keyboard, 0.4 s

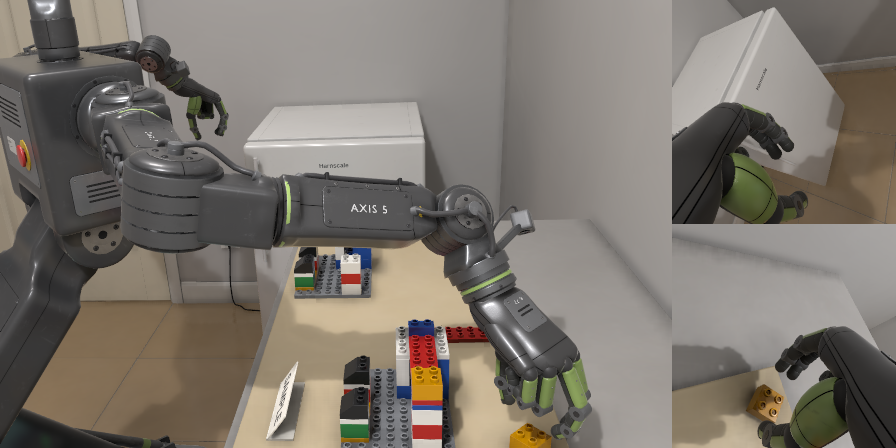R 195 447 567, 0 100 1, 65 1 -76, 52, tips 15 13 124, 24 79 125, 6 80 125, -10 41 66, -22 39 59. L -325 340 1513, 0 100 1, -78 0 -63, 42, tips 15 -18 124, 23 -75 125, 6 -75 125, -10 -40 66, -22 -39 59. Base. Camera 1312, -2 36 93, 100 5 0

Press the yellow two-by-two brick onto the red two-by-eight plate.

R> d1 f3 s4
